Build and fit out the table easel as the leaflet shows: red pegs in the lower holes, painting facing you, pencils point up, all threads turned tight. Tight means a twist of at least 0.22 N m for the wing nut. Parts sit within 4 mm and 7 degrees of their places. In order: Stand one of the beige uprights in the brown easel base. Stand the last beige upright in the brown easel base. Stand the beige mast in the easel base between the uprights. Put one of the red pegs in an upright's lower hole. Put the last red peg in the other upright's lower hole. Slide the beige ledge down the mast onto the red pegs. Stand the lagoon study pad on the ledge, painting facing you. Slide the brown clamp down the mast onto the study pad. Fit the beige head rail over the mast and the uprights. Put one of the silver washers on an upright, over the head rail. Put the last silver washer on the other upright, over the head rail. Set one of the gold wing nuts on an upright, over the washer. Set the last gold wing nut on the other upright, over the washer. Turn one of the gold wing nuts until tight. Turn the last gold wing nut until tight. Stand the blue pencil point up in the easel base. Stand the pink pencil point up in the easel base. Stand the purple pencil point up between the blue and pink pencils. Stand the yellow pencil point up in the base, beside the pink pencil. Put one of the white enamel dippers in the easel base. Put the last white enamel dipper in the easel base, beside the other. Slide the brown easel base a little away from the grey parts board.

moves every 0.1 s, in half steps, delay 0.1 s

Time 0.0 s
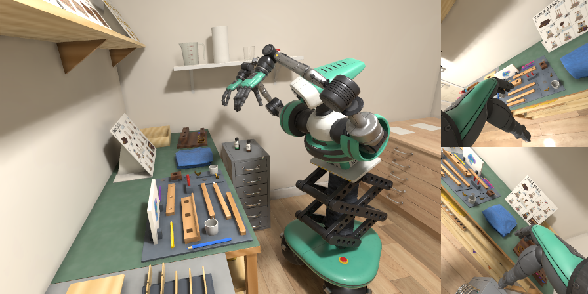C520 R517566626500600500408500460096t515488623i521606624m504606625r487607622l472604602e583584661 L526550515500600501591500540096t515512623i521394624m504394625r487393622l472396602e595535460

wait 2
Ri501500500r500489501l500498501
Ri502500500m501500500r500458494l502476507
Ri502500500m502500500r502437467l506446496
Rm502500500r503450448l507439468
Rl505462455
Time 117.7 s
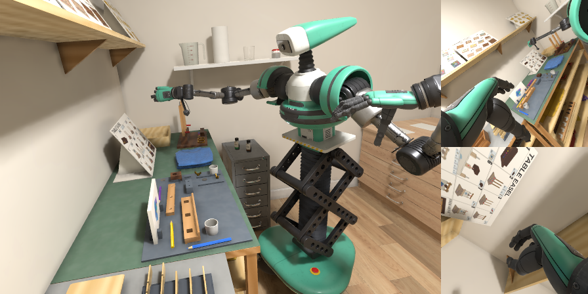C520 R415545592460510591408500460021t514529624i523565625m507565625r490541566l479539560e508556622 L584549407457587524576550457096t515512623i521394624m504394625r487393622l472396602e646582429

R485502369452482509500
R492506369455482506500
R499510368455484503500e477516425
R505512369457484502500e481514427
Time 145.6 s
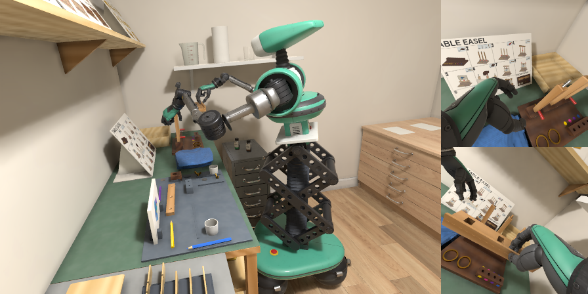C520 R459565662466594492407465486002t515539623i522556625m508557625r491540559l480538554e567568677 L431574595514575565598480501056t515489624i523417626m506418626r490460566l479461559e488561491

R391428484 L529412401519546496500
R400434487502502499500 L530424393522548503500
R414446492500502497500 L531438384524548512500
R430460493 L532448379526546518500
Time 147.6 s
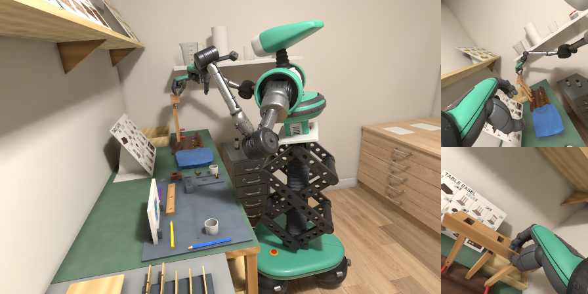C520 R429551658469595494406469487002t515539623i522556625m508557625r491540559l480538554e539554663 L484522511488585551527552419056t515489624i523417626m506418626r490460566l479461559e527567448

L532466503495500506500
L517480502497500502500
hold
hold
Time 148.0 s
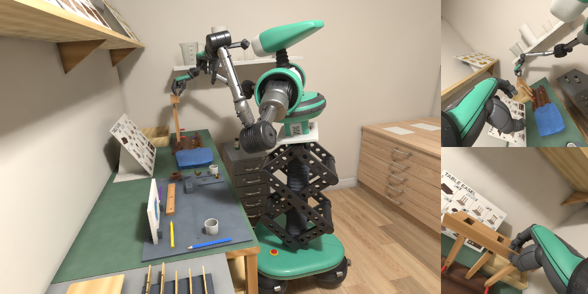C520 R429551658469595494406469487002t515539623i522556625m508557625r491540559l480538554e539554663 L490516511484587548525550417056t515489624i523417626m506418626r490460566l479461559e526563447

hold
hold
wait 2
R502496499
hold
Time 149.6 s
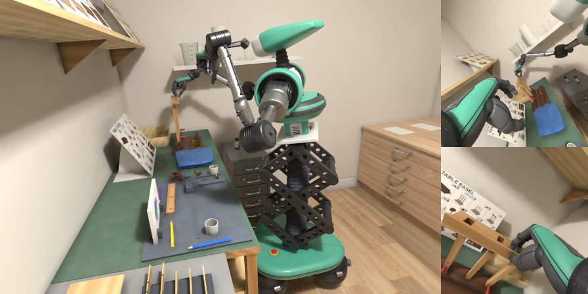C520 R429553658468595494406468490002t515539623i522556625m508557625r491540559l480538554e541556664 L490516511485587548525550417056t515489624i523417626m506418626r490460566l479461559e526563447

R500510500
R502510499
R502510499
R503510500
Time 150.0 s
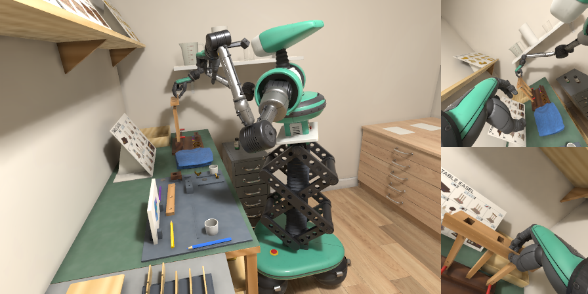C520 R429556658468595494406468490002t515539623i522556625m508557625r491540559l480538554e541558664 L490516511485587548525550417056t515489624i523417626m506418626r490460566l479461559e526563447

R500510500
R500510500
R500512500
R502510499
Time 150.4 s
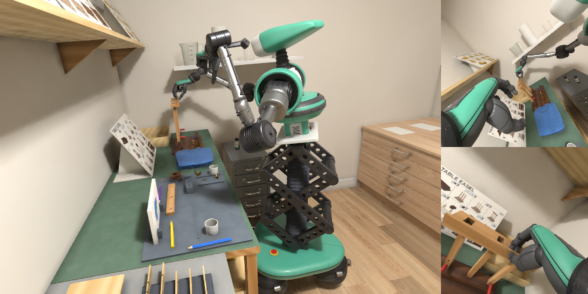C520 R429558658468595494406468490002t515539623i522556625m508557625r491540559l480538554e542559664 L490516511485587548525550417056t515489624i523417626m506418626r490460566l479461559e526563447

R502510499
R502506499
R500506500
R500504500
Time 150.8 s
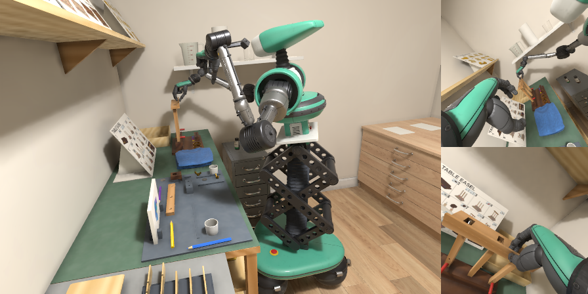C520 R429560658468595494406468490002t515539623i522556625m508557625r491540559l480538554e542560664 L490516511485587548525550417056t515489624i523417626m506418626r490460566l479461559e526563447

R502506499
R503508500
R501508502
R500506500
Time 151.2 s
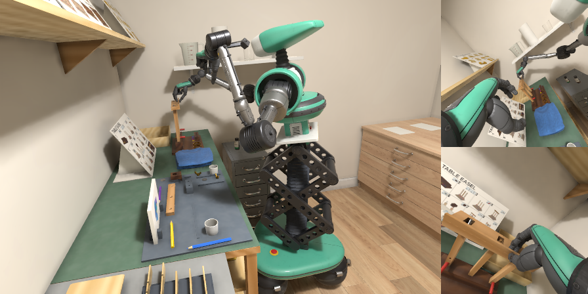C520 R429562658468595494406468490002t515539623i522556625m508557625r491540559l480538554e543561664 L490516511485587548525550417056t515489624i523417626m506418626r490460566l479461559e526563447

hold
hold
hold
R502508499500502503500
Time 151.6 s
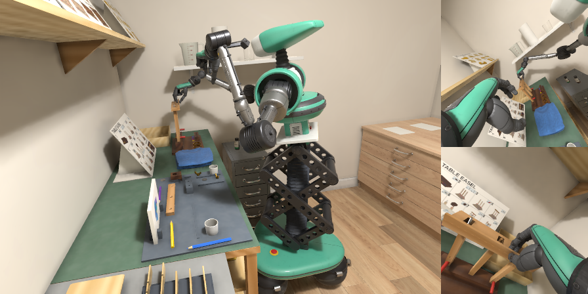C520 R429563658468595494406468490002t515539623i522556625m508557625r491540559l480538554e543561664 L490516511485587548525550417056t515489624i523417626m506418626r490460566l479461559e526563447

R502520499
R503534500
R501540502
R500546500
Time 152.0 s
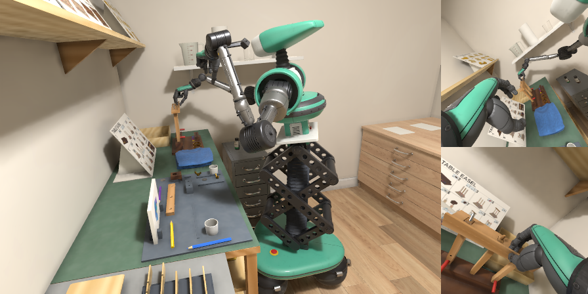C520 R429569658467594495406467491002t515539623i522556625m508557625r491540559l480538554e545565665 L490516511485587548525550417056t515489624i523417626m506418626r490460566l479461559e526563447

R500550500
R500552500
R501552502
R500550500
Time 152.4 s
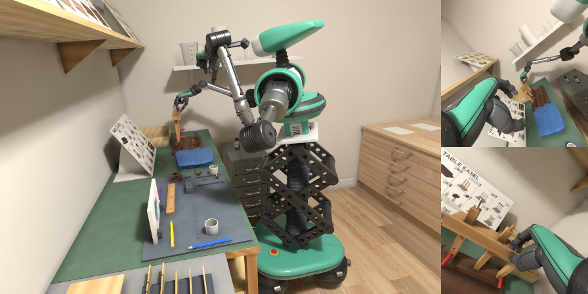C520 R429578658467594495406467491002t515539623i522556625m508557625r491540559l480538554e546568664 L490516511485587548525550417056t515489624i523417626m506418626r490460566l479461559e526563447

R500550500
R502550499
R502552499e513516500
R500550500
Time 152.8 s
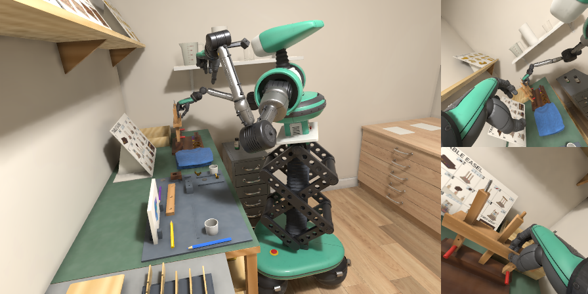C520 R429590658467594495406467491002t515539623i522556625m508557625r491540559l480538554e549573663 L490516511485587548525550417056t515489624i523417626m506418626r490460566l479461559e526563447

R501550502
R500548500
R500544500
R502536499
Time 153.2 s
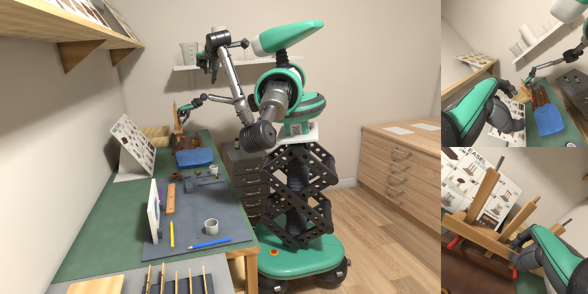C520 R429599658467594495406467491002t515539623i522556625m508557625r491540559l480538554e550575663 L490516511485587548525550417056t515489624i523417626m506418626r490460566l479461559e526563447

R502526499
R500518500
R500510500
hold
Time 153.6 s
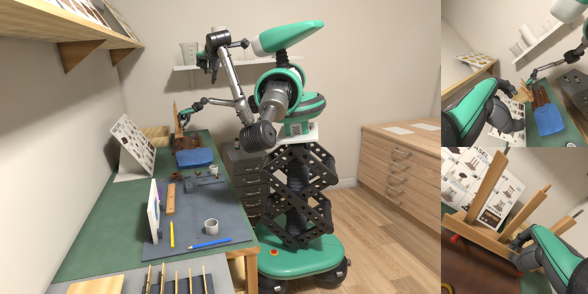C520 R429605658467594494406467491002t515539623i522556625m508557625r491540559l480538554e551578661 L490516511485587548525550417056t515489624i523417626m506418626r490460566l479461559e526563447

hold
hold
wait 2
R500500500t502514495i499492497m499495498l499500500
Rt499500500i500499500m500499500l500500501
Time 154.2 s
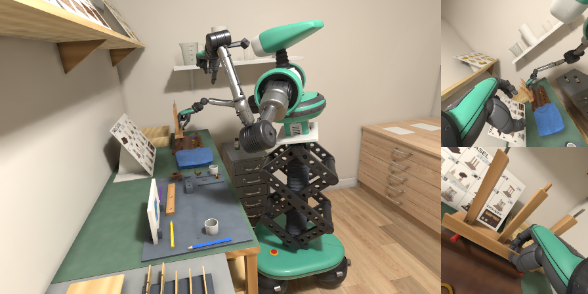C520 R429605658467594495406467491002t515539623i522556625m508557625r491540559l479538554e551578661 L490516511485587548525550417056t515489624i523417626m506418626r490460566l479461559e526563447

Rt500499500i500501500m500501500l501500500
Rt500499500i500502500m500502500l501500500
Rt500499499m500502499
Rt500498500i500502500m500503500
Rt500494500i500505500m500505500r500500502l500500501
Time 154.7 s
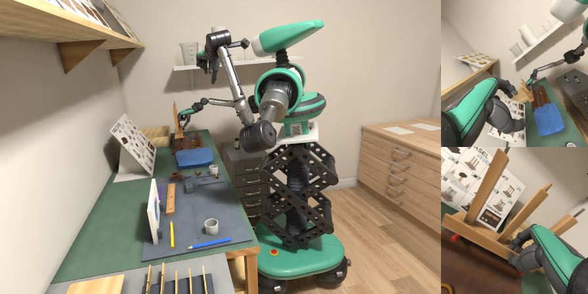C520 R429605658467594494406467491008t514536623i522558626m508560625r491540559l479538554e551578661 L490516511485587548525550417056t515489624i523417626m506418626r490460566l479461559e526563447

Ri501505500m499504500r500500504l500500503
Rr500499504
Rt501498501
R503494500502504503500r500500502l500500501
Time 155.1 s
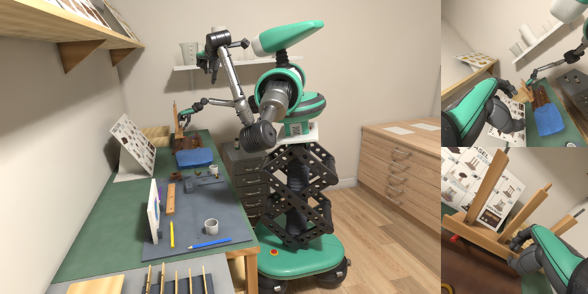C520 R429605658467594494406467491018t514531624i523563626m507564625r491540562l479538557e551578661 L490516511485587548525550417056t515489624i523417626m506418626r490460566l479461559e526563447

R508486501505508506500
R512478499508514511500r499500502l500501501
R513472498514520515500r499500502
R512468496520526520500l500501501
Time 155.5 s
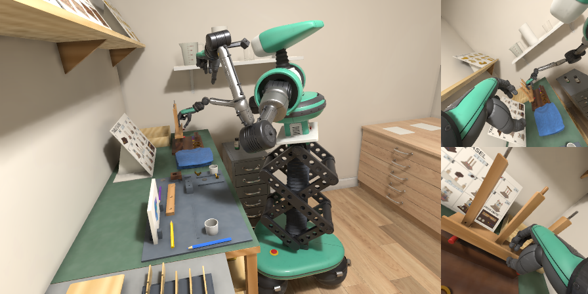C520 R430602659463593499407463495019t515529625i523564626m507564625r491539564l479538558e553579662 L490516511485587548525550417056t515489624i523417626m506418626r490460566l479461559e526563447

R510462497525534524500r500501501
R510462497528540524500l500500501
R510464500528544524500
R511470504526546525500
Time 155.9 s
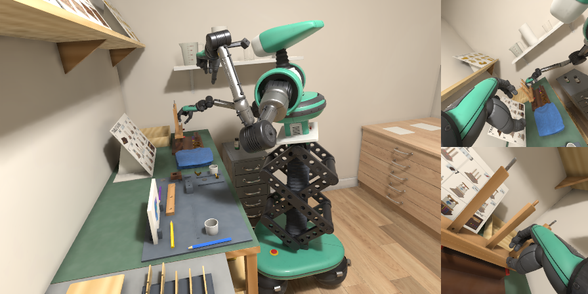C520 R432595659452585523414449508019t515529625i523564626m507564625r490540566l479539559e558587659 L490516511485587548525550417056t515489624i523417626m506418626r490460566l479461559e526563447

R512476509523548528500e493540440
R518492517514546532500e499538446
R525514526502540536500e514538452
R529546536490524537500e538536471
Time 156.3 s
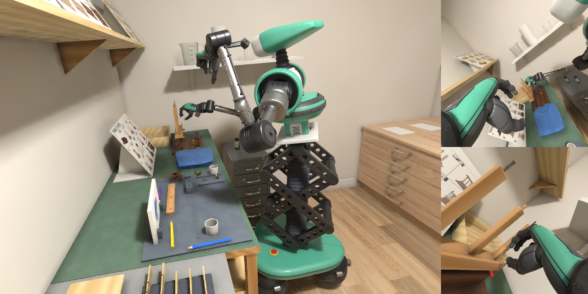C520 R435590663447568551434429526019t515530625i523564626m507564625r490540566l478539559e559597646 L490516511485587548525550417056t515489624i523417626m506418626r490460566l479461559e526563447

R531572542480500540500e563530498
R528588541475480536500
R522586536475468534500
R513574528479468528500
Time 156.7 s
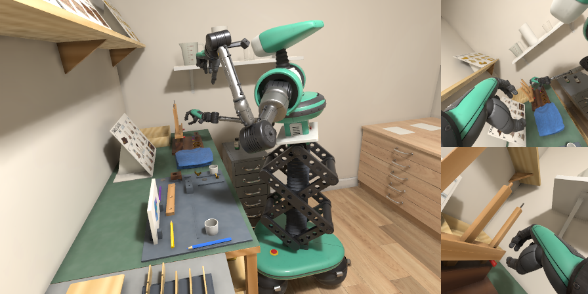C520 R440603670430559540453419536019t515530625i523564626m507564625r490540566l478539559e572602646 L490516511485587548525550417056t515489624i523417626m506418626r490460566l479461559e526563447

R504564519482472523500
R498552511486480518500
R492540506490490513500
R492520503494496509500
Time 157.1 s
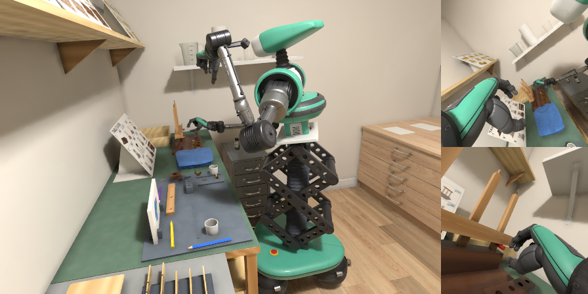C520 R440615673416551521459417538019t515530625i523564626m507564625r490540566l478539559e573603645 L490516511485587548525550417056t515489624i523417626m506418626r490460566l479461559e526563447

R496506501e492496506
R499500498500500503500e496500498
R499498498e498502497
Re499500498
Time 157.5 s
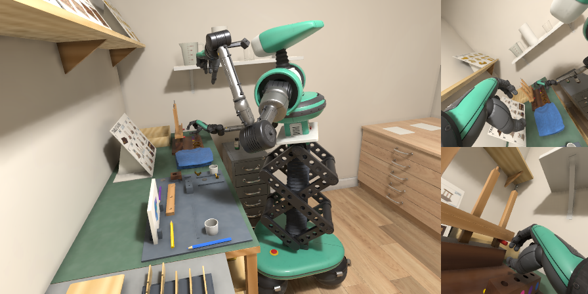C520 R439617673415548519461416539019t515530625i523564626m507564625r490540566l478539559e572602646 L490516511485587548525550417056t515489624i523417626m506418626r490460566l479461559e526563447

hold
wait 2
R500500500
R496500498
R492502499501502502500
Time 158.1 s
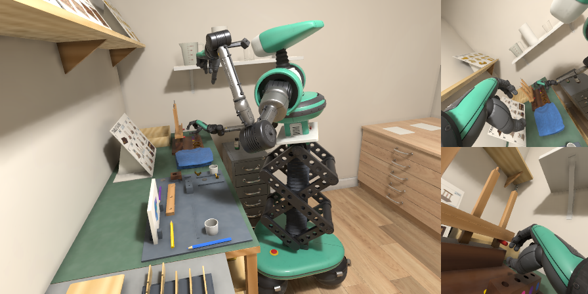C520 R439617673415548519462416539019t515530625i523564626m507564625r490540566l478539559e572602646 L490516511485587548525550417056t515489624i523417626m506418626r490460566l479461559e526563447

R490502497
R492502499503500500500
R492498499
R493500500
